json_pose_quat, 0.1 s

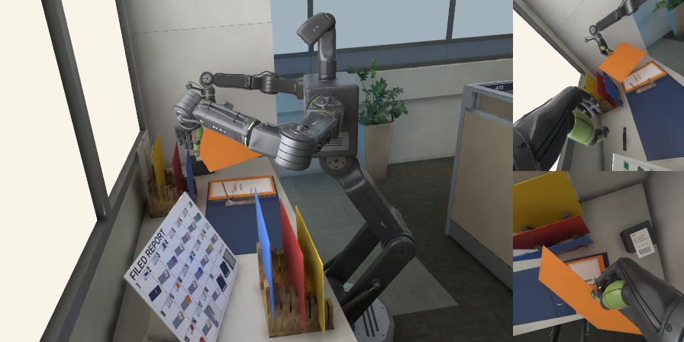R 504 -313 290, -50 61 -62, 56 -31 -76, 0, tips 16 41 123, 20 52 125, 2 49 123, -12 48 121, -27 49 109. L 441 273 392, 9 -23 -97, -34 91 -25, 29, tips 15 -25 124, 21 -69 125, 4 -69 125, -12 -70 122, -27 -72 109. Base. Camera 140 1394 775, 10 -92 -38, -99 -8 -7
{"right": {"position": [0.504, -0.313, 0.290], "rotation": [0.426, -0.805, -0.401, 0.096], "gripper": 0.000, "thumb": [0.016, 0.041, 0.123], "index": [0.020, 0.052, 0.125], "middle": [0.002, 0.049, 0.123], "ring": [-0.012, 0.048, 0.121], "little": [-0.027, 0.049, 0.109]}, "left": {"position": [0.441, 0.273, 0.392], "rotation": [0.024, -0.175, 0.977, -0.124], "gripper": 0.029, "thumb": [0.015, -0.025, 0.124], "index": [0.021, -0.069, 0.125], "middle": [0.004, -0.069, 0.125], "ring": [-0.012, -0.070, 0.122], "little": [-0.027, -0.072, 0.109]}, "base": [0.000, 0.000, 0.000]}

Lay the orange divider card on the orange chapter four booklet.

{"right": {"position": [0.480, -0.333, 0.246], "rotation": [0.496, -0.804, -0.320, 0.070], "thumb": [0.016, 0.076, 0.104], "index": [0.019, 0.029, 0.112], "middle": [0.005, 0.038, 0.117], "ring": [-0.012, 0.046, 0.120]}, "left": {"index": [0.021, -0.068, 0.126], "little": [-0.027, -0.071, 0.109]}}
